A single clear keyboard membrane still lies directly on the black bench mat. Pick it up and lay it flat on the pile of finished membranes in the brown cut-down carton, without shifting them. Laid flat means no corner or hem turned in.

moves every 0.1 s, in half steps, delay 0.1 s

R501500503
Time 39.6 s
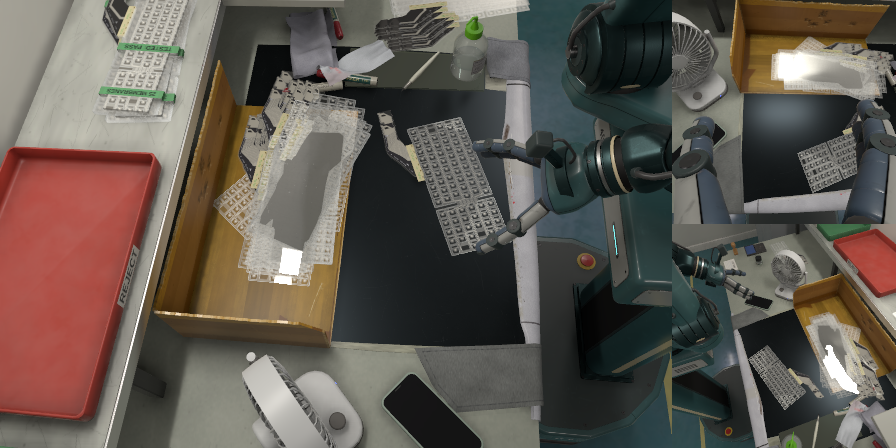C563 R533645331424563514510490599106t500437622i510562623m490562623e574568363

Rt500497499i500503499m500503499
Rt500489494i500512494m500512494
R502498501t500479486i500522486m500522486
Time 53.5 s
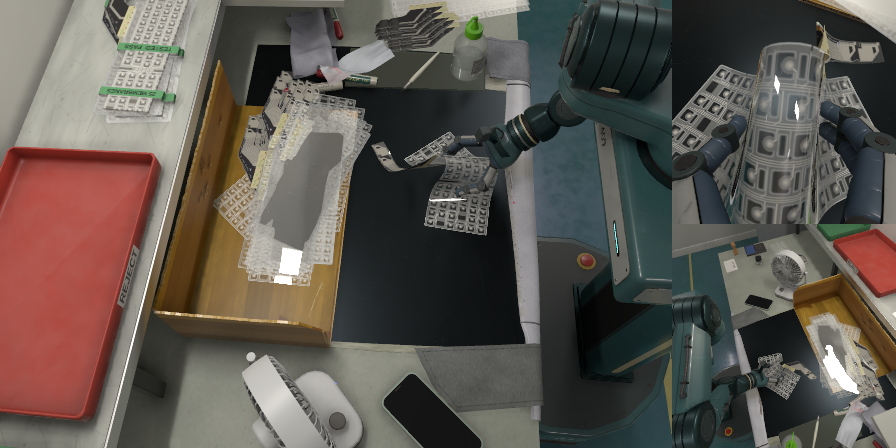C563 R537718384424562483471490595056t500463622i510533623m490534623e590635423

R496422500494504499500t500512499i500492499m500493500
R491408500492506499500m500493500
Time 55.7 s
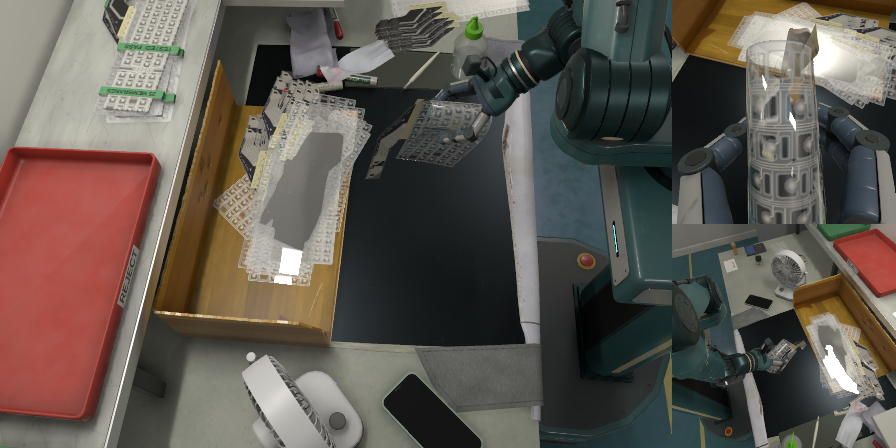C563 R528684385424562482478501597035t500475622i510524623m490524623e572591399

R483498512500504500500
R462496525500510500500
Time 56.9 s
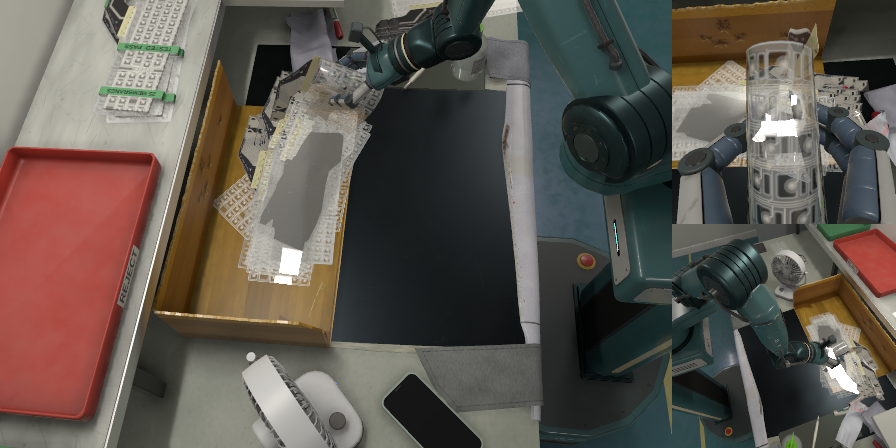C563 R481684406420559512515501599035t500475622i510523623m490524623e538597383

R424542474
R444552453502506501500
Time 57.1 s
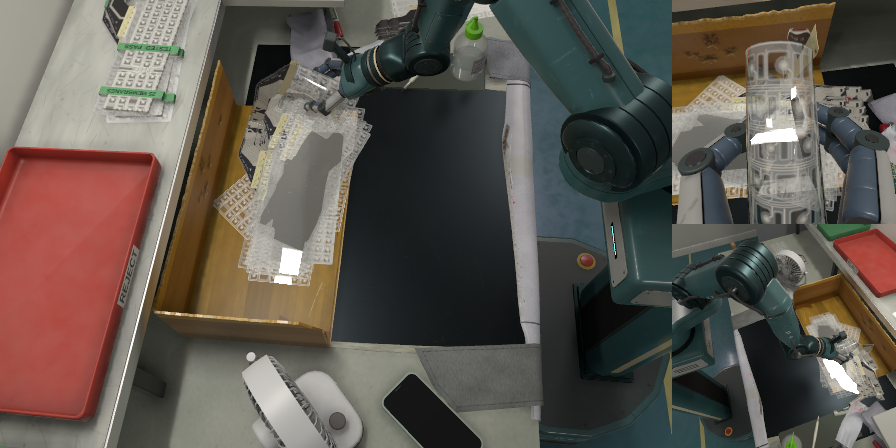C563 R472688403420558516520501598035t500475622i510523623m490524623e532602378

R467552448
R481544454
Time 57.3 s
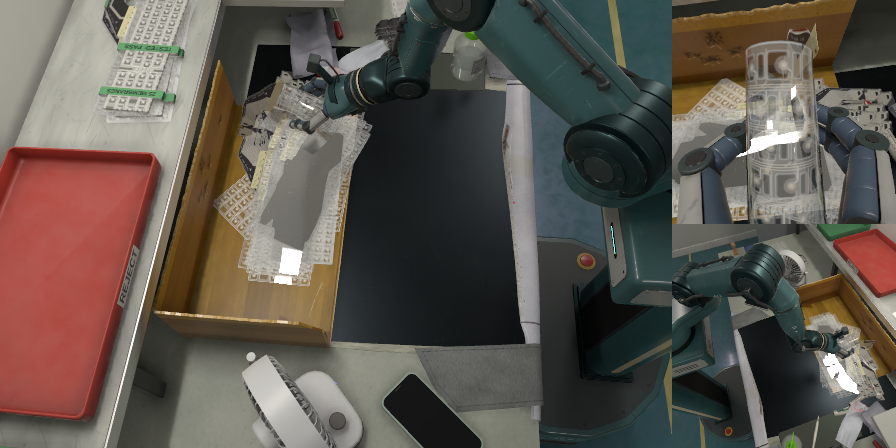C563 R467694398421558517520500598035t500475622i510523623m490524623e528607374

R492536464
R496532470
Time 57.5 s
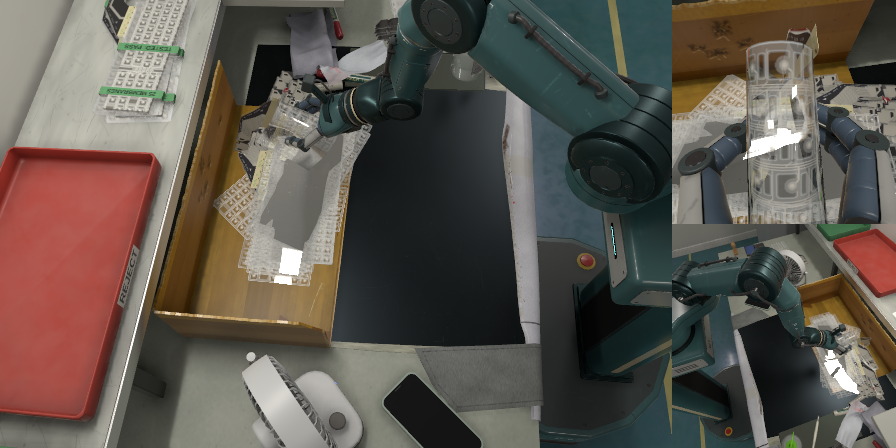C563 R466698393421558517521500598035t500475622i510523623m490524623e526611372

R498524479
R499516487
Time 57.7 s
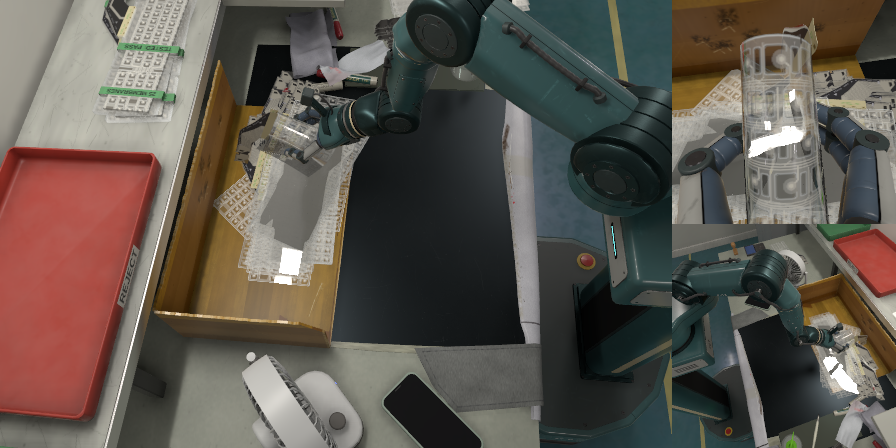C563 R466701391421558517521500598035t500475622i510523623m490524623e524613371

R501508494
hold
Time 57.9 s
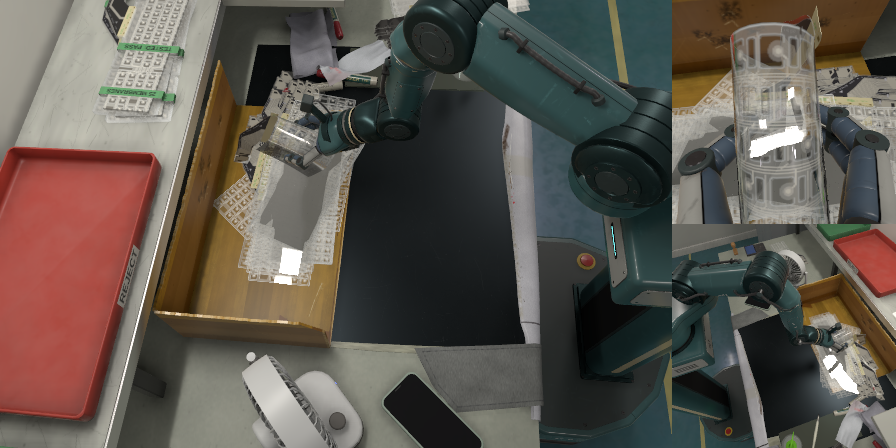C563 R465702390421558517521500598035t500475622i510523623m490524623e524614370

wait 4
R501498503
hold
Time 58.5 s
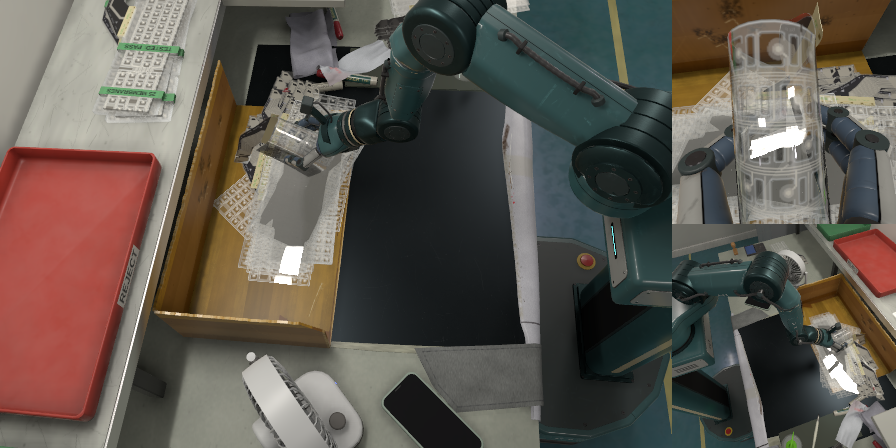C563 R465702390421558517521500598035t500475622i510523623m490524623e524614370

hold
hold
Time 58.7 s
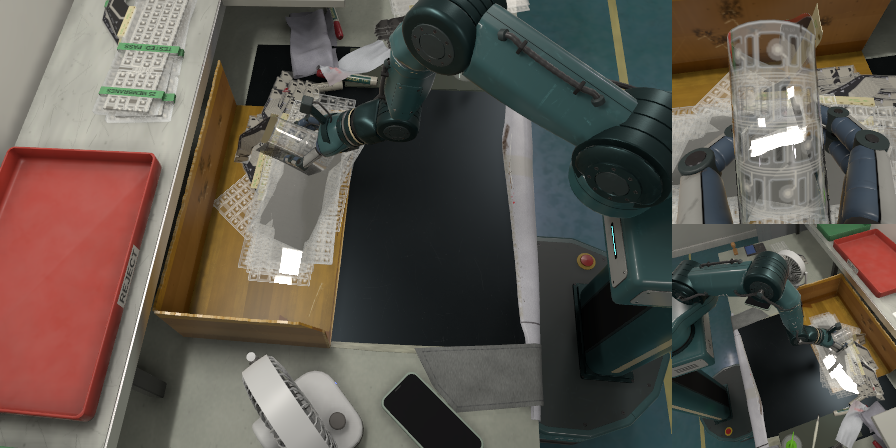C563 R465702390421558517521500598035t500475622i510523623m490524623e524614370

hold
R504502502t500500501i500500501m500500501
R504506502t500488504i500512503m500512503
R501512503t500468501i500531501m500531501
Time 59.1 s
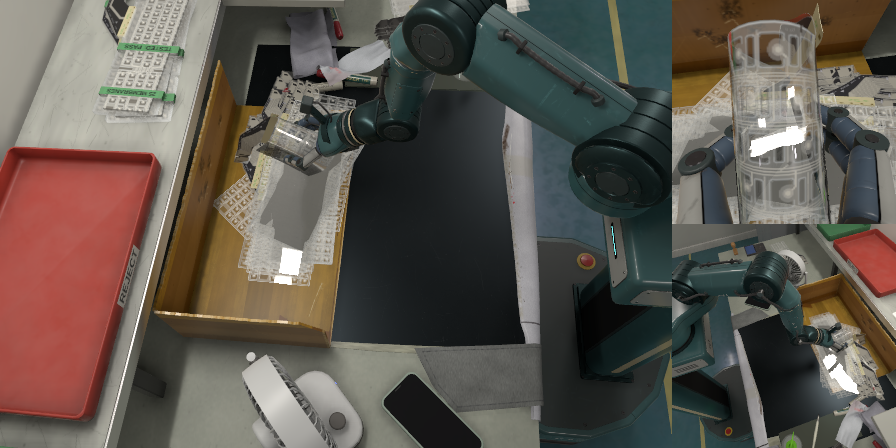C563 R465703390421558517521500598036t500474622i510524623m490525623e524615370

R501516503t500460497i500539497m500538497
R504516502t500465493i500535494m500534494
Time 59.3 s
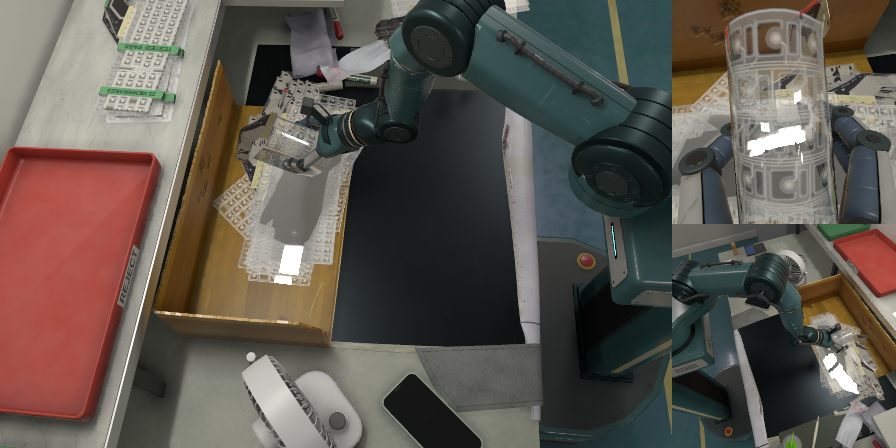C563 R465704390421558517521500598070t500456625i510541626m490542626e523617371

R502514501t500479493
R502510501t500492496
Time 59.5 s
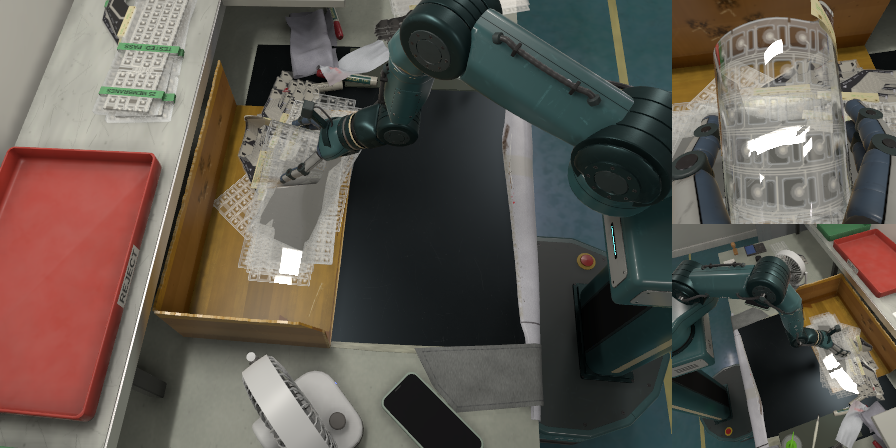C563 R465706390421558517521500598106t500434621i510562622m490563622e523618371

hold
R506492501
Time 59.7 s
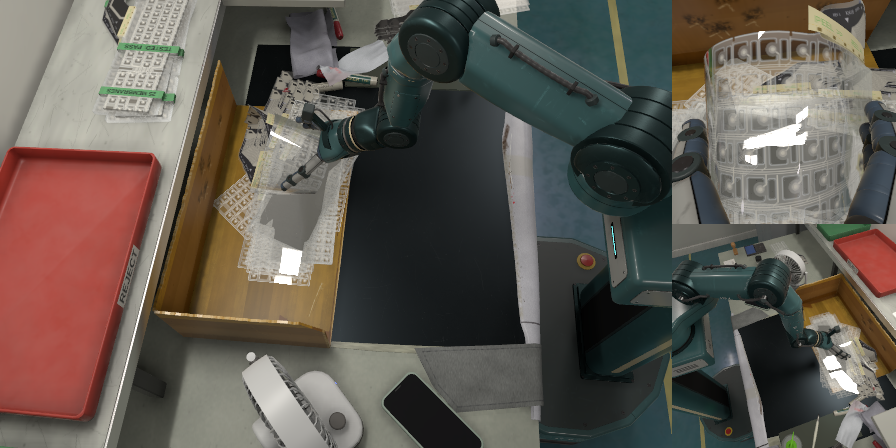C563 R465707390421558517521500598106t500430619i510568620m490568620e523619371

R509482500
R519466497
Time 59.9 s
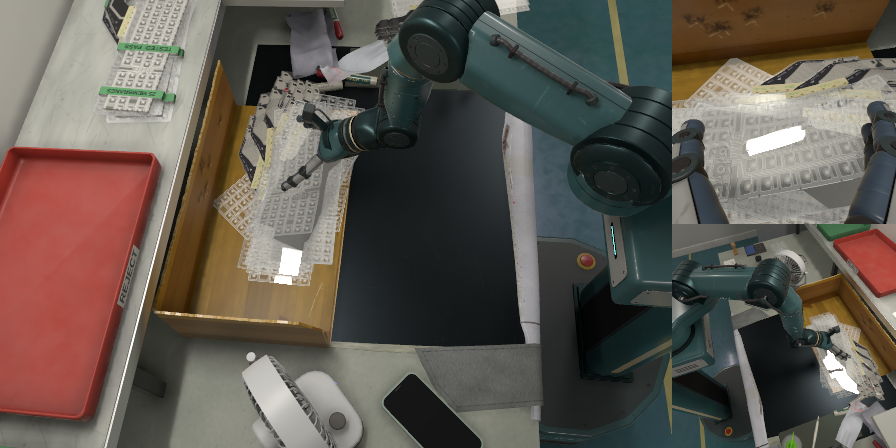C563 R466706390421558517521500598106t500430618i510568620m490568620e524617371

R530454496
R545442492
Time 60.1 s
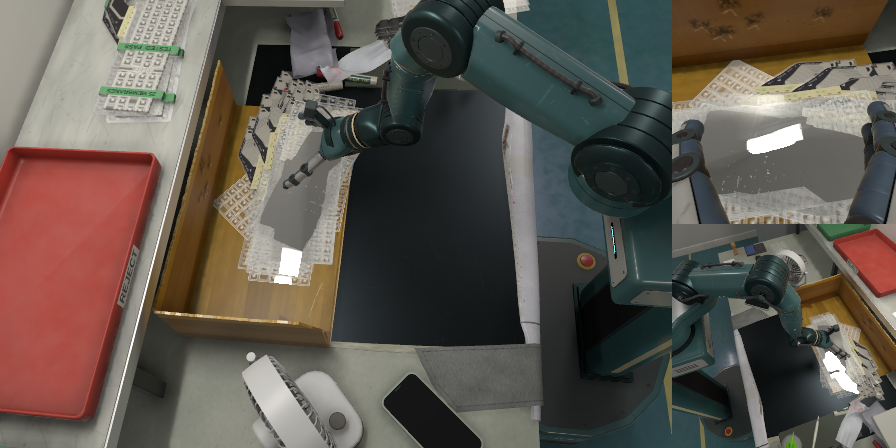C563 R468702389421558517521500598106t500430618i510568620m490568620e526612370

R560436490e544434489
R575438486
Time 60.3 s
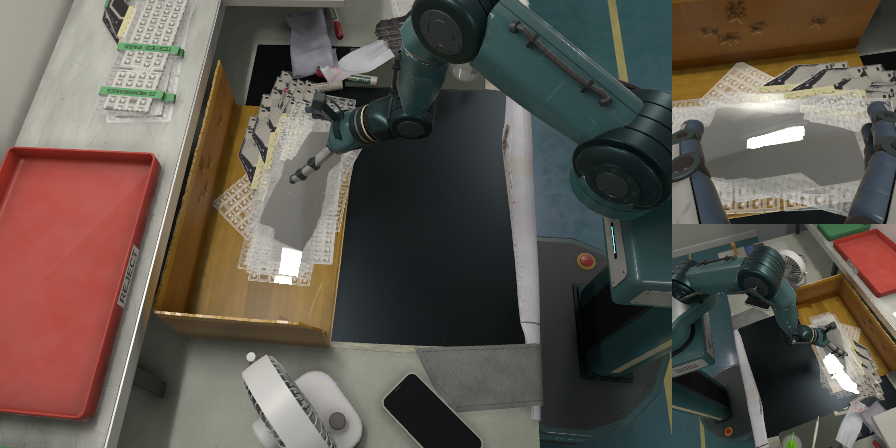C563 R473696388421558517521500598106t500430618i510569620m490569620e530605369

R584444483
R576456486
